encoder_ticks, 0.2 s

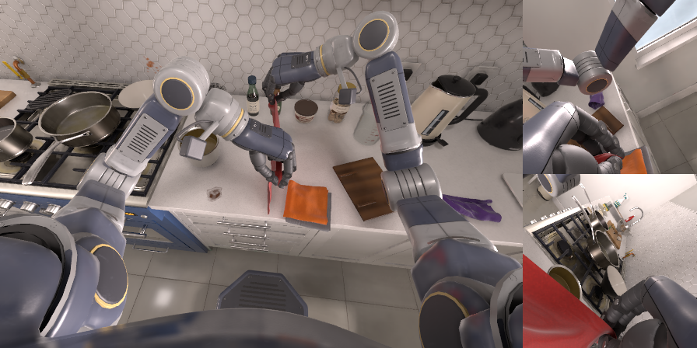R joints 14 65 -35 80 77 -85 -52, 545 13 724, 29 28 -91, -7 96 27, 0, tips 15 45 122, 24 53 125, 7 54 125, -10 43 56, -22 42 51. L joints 32 63 -55 116 95 -87 -7, 317 -4 698, -16 -18 -97, -7 98 -17, 0, tips 18 -48 121, 24 -56 126, 6 -50 123, -10 -43 56, -22 -42 51. Torso joints 680. Base. Head 6 57. Camera 104 7 1051, 54 5 -84, 10 -100 0
2210,2783,1654,2964,2925,1076,1454,0,15,45,122,24,53,125,7,54,125,-10,43,56,-22,42,51,2407,2761,1424,3365,3125,1060,1972,0,18,-48,121,24,-56,126,6,-50,123,-10,-43,56,-22,-42,51,680,0,0,2048,2112,2699

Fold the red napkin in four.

2212,2755,1645,2980,2912,1088,1450,0,18,60,115,22,45,121,5,46,120,-10,43,56,-21,42,51,2414,2739,1409,3379,3108,1066,1968,0,17,-59,116,21,-45,121,5,-45,121,-10,-44,56,-21,-41,52,680,0,0,2048,2112,2699
